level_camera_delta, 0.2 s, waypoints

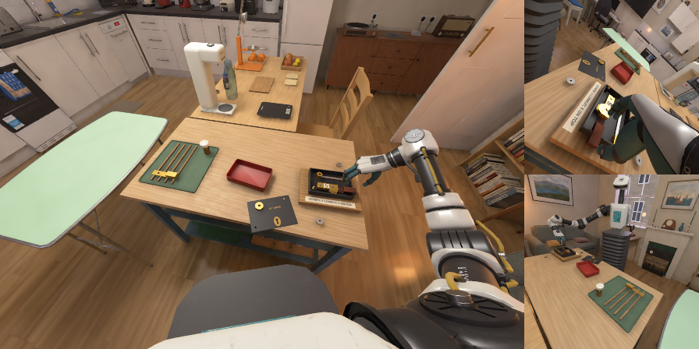R 375 561 406, -9 100 1, -98 -9 17, 57, tips 15 11 124, 24 83 126, 7 82 125, -10 40 66, -21 39 60. Base. Head -8 49. Camera 1425, 0 78 62, 100 0 0

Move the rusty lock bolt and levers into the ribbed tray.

R500507500500500500499t500500500i500500500m500500500r500500500l500500500 B500500500
